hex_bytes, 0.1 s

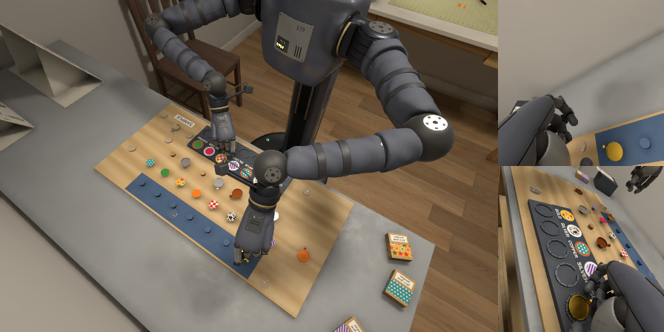R -58 742 560, 6 100 -1, 18 -2 -98, 28, tips 16 17 106, 16 76 108, 6 44 71, -10 40 62, -21 39 56. L -1 637 188, 0 100 1, 32 0 95, 30, tips 15 -16 108, 16 -78 108, 6 -44 74, -10 -40 66, -21 -39 59. Base. Camera 1582, 0 84 54, 100 -1 0

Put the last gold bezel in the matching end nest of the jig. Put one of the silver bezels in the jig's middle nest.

800800800800800800B7980180C7FB8017FF7F48008068118027FC811800800800800800800800800800BCB80A7DA80280C81D7F68007F57E080080B7E17FD8017F3800800800
